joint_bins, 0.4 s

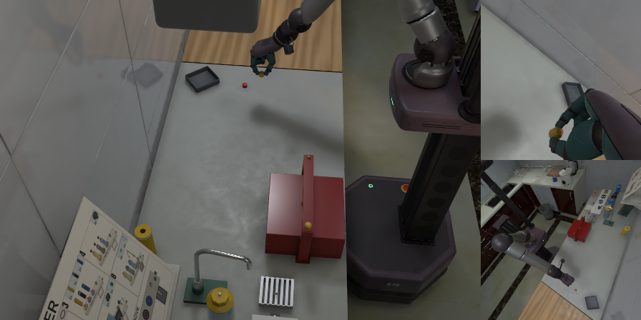R joints 31 40 17 108 -32 -3 11, 567 -104 132, 1 0 -100, 100 0 1, 5, tips 15 32 124, 16 60 125, 6 45 63, -10 42 56, -22 42 51. Torso joints 746. Base. Camera 478 1331 1363, 7 -64 -76, -99 -11 0

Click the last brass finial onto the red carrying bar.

47 98 83 142 160 136 149 0 128 128 128 128 128 128 128 128 128 128 128 128 128 128 128 128 128 128 128
